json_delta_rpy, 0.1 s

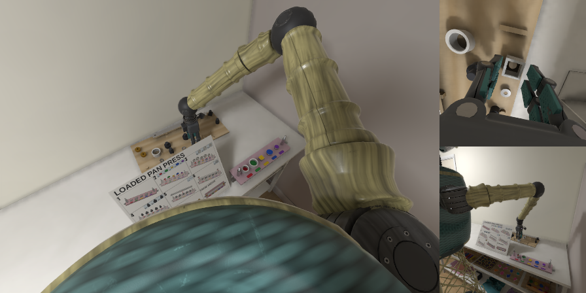R 747 -106 66, 1 0 -100, -99 -12 -1, 45. Base. Head -20 54. Camera 119 -26 851, 55 -20 -81, -34 -94 0

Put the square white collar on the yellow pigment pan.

{"arm": {"position": {"x": 0.2, "y": -0.1, "z": -6.8}}}
